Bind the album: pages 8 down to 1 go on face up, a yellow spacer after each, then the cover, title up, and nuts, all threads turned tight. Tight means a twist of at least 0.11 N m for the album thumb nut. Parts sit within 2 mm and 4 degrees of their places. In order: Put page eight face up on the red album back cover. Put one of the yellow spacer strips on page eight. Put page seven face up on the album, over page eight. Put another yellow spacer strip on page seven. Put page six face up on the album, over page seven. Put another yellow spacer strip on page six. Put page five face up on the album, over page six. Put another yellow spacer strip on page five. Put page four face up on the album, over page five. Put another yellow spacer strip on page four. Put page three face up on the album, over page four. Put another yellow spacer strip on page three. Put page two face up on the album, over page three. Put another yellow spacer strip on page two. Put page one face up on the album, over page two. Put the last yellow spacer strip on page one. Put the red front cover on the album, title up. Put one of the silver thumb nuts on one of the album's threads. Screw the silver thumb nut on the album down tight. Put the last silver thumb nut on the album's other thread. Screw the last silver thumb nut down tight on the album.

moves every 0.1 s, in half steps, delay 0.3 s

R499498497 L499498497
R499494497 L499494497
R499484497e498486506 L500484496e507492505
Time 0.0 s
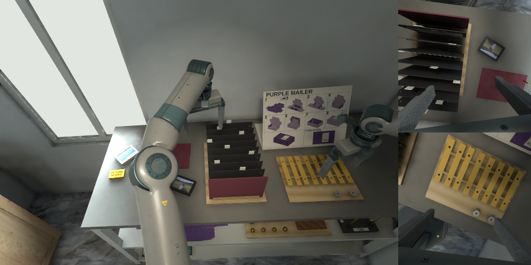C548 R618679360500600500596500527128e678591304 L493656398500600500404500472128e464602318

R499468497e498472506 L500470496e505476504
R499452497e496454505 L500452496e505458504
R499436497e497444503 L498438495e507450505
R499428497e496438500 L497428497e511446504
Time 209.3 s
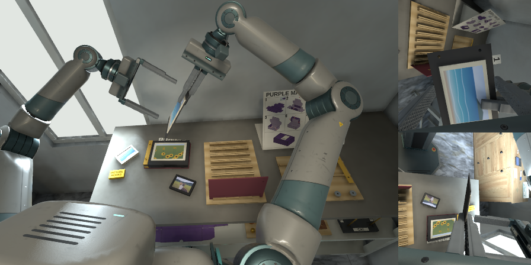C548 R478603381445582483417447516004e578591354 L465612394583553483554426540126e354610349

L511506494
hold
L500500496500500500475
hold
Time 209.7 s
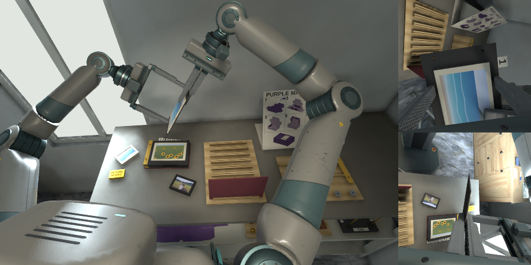C548 R478603381445582483417447517004e578591354 L472616393583553483554426540126e357612350

hold
hold
L499498497
hold
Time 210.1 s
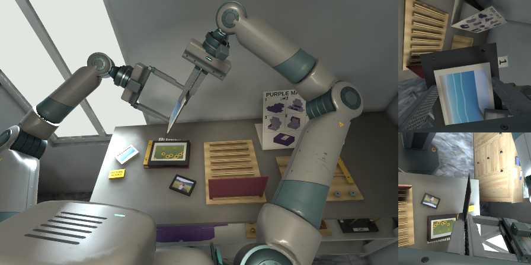C548 R478603381445582483417447517004e578591354 L472617393584552483554426540114e357613350

hold
R497498497502500501522
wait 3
R503496497e500496500 L497500497
R516478502e501488496 L485520494500498500500
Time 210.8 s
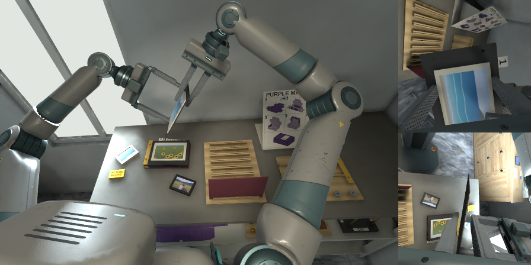C548 R478603381445582484417447517026e578591354 L472617393583553483555426540114e358613350

R537458510498504499500e506482491 L472546495498494506500
R573454527494518498500e526486478 L458582507492480516500
R607464544489536496500e546492464 L451610526486464531500
R637492556483554493500e569504450 L446634543480448546500
R652518562480566492500e579516441 L446648554475438557500
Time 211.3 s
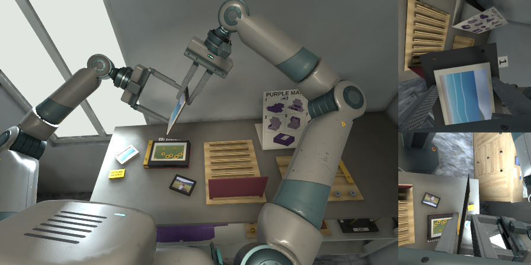C548 R481600382445582484417447517026e579589353 L470621393583554484555427541114e354615349

R658542562478578491500e584522434 L442656559473432563500
R657558560476588490500 L439658562472430566500
R655572554472594489500 L435658561472428566500
R651580547472596489500 L433656560472428566500e585468536
